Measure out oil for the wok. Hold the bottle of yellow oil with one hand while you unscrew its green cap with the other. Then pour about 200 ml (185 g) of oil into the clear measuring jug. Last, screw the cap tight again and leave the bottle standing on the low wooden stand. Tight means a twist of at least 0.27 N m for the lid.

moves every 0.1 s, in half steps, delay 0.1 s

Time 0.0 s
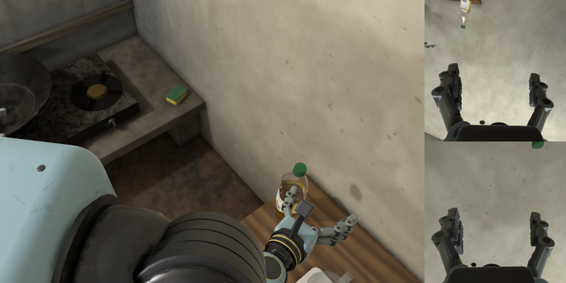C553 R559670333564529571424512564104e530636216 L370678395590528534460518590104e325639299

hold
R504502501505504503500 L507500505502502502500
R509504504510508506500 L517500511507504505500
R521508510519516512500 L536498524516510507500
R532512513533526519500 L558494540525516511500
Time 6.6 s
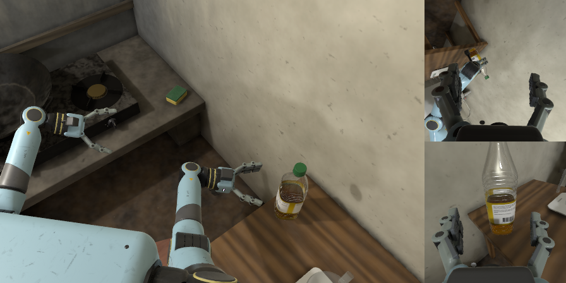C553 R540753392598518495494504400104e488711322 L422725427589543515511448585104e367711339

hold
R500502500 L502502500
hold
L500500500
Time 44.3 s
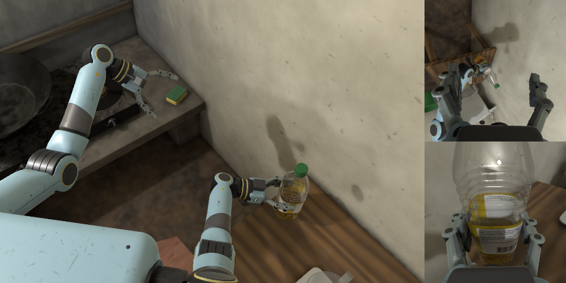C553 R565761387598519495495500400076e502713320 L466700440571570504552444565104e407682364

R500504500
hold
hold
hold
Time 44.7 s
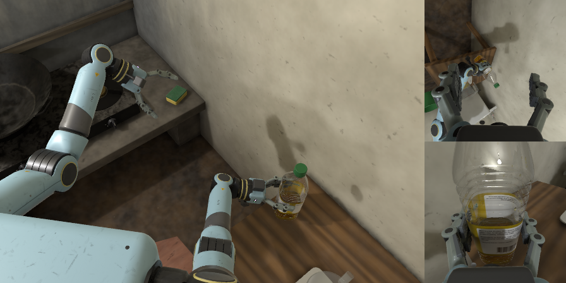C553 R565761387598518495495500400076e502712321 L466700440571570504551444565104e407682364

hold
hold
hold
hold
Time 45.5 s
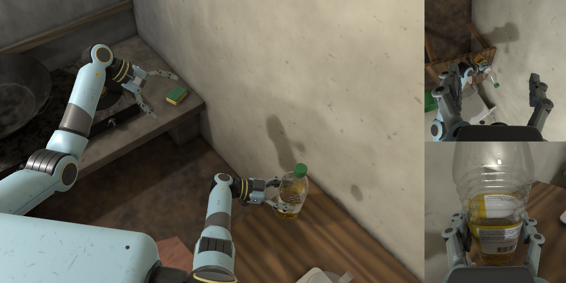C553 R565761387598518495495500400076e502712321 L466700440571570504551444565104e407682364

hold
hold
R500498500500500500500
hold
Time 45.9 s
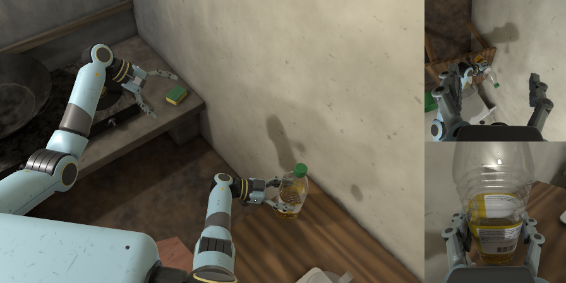C553 R565761387598518495495499400076e502712321 L466700440571570504552444565104e407682364

hold
hold
R500500500500500500526
hold
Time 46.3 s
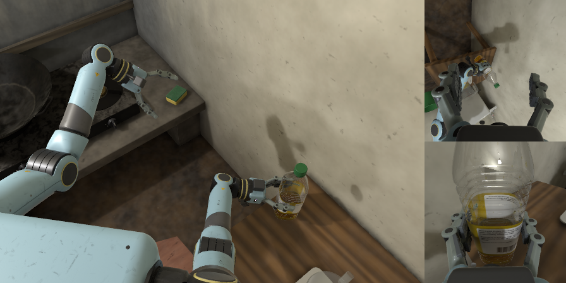C553 R565761387598518495495499400076e502712321 L466700440571570504552444565104e407682364

hold
hold
hold
hold
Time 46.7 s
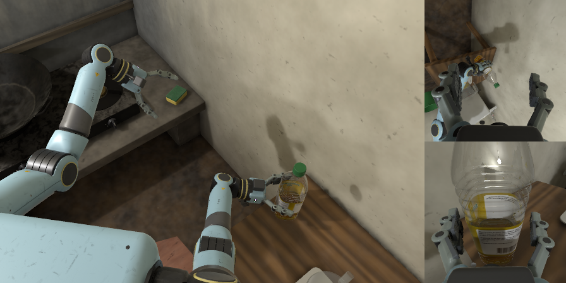C553 R565761387598518495495499400104e502712321 L466700440571570504552444565104e407682364

R498500498
R493500497
R485500499502500502500
R471496500
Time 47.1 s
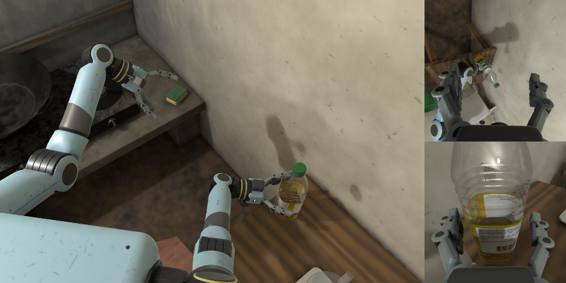C553 R563761387598519495495500400104e502712321 L466700440571570504552444565104e407682364

R457490502500500500500
R447484502
R441480503
R443478501
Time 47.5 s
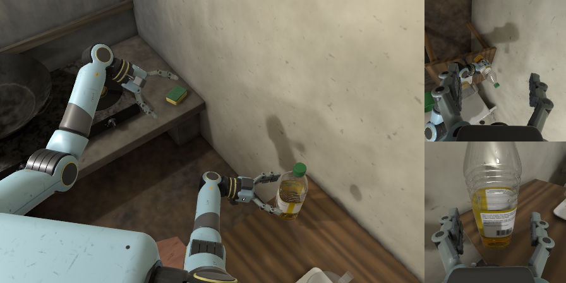C553 R552759388598519495495500400104e495713319 L466700440571570504552444565104e407682364

R451480501
R466486502
R480490501
hold
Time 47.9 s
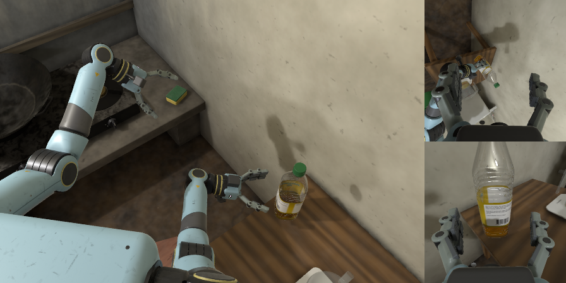C553 R544755388598519495495500400104e489713318 L466700440571570504552444565104e407682364

hold
hold
hold
R500494500 L500494498
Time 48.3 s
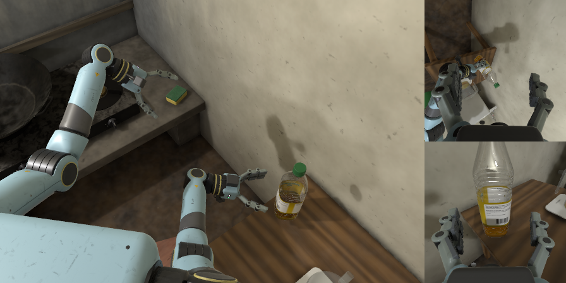C553 R544755388598519495495500400104e489713318 L466700440571570504552444565104e407682364

R500482500e500484502 L500482498e500484498
R498470500e501466504 L500468500e500464498
R500458500e501454504 L500456500e500452498
R500450500e500456498 L500450498e500450498
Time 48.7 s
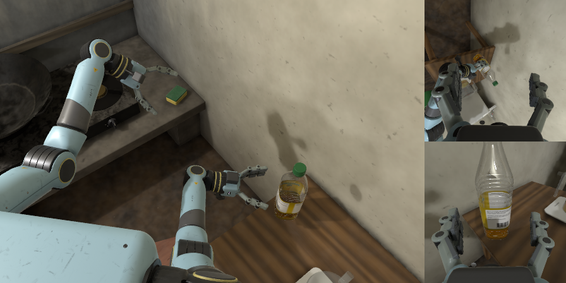C553 R544750388598519495495500400104e489710318 L466695440571570504551444565104e407678364

R500450500e500456498 L500450498e500450498
R500454498e500456498 L500454498e500452498
R500460498e502454502 L500460500e499454496
R500462500e503454503 L500460500e499454496
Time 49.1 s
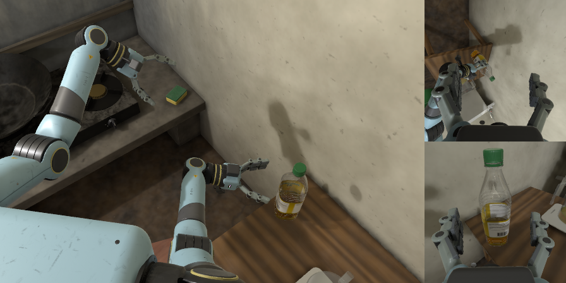C553 R544739388598519495495500400104e489698318 L466683440571570504551444565104e406665364

R500460500e502456502 L500460498e499454496
R500460498e502456502 L500462498e499456496
R500462498e502454502 L500462500e499454496
R502460500e503454503 L500460500e500454498
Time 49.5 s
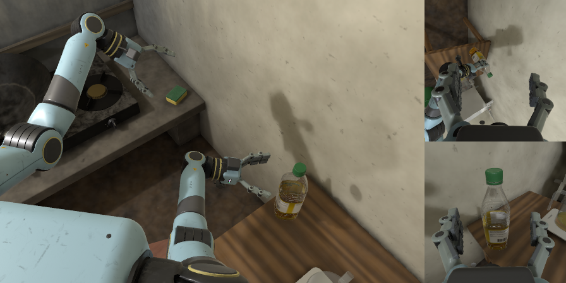C553 R544731388598519495495500400104e490688318 L466675440571570504551444565104e406654363

R502460500e503454503 L500460500e500454498
R500460498e500454502 L500460498e500454498
R500460498e500454502 L500460498e500454498
R500462498e501454504 L500462498e500454498
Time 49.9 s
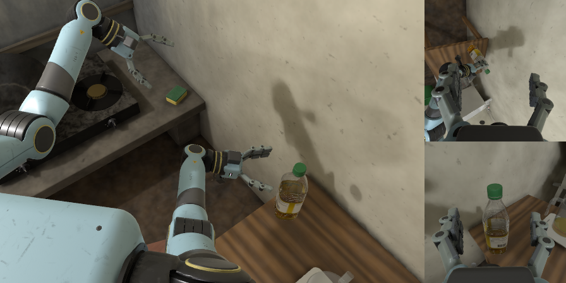C553 R544722388598519495495500400104e490678319 L466666440571570504551444565104e406644363

R500464500e503454503 L500462500e500454498
R500468498e504452507 L500468500e500458498
R500478498e504456509 L500480500e499466496
L500492498
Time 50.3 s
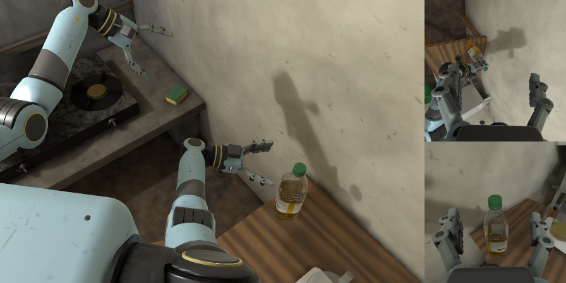C553 R544716388598519495495500400104e491670320 L466660440571570504551444565104e405637362

hold
hold
hold
hold
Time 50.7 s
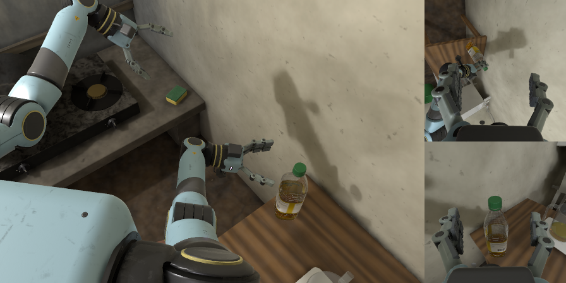C553 R544715388598519495495500400104e491667321 L466660440571570504551444565104e405635362

hold
L500498500
hold
hold
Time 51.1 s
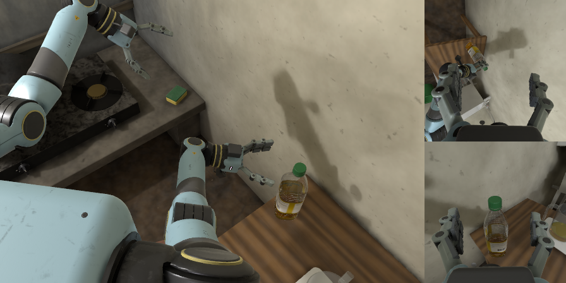C553 R544715388598519495495500400104e491667321 L466660440571570504551444565104e405635362

hold
hold
hold
hold
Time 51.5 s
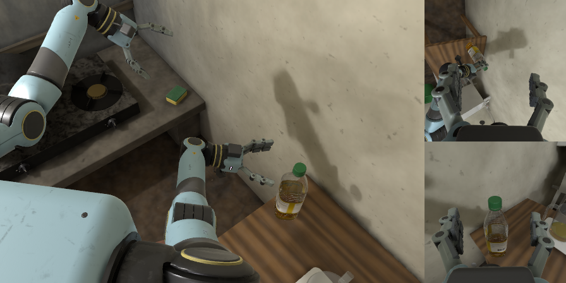C553 R544715388598519495495500400104e491667321 L466660440571570504551444565104e405635362

hold
hold
hold
hold
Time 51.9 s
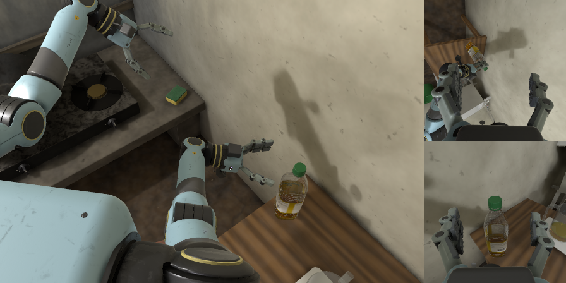C553 R544715388598519495495500400104e491667321 L466660440571570504551444565104e405635362

done
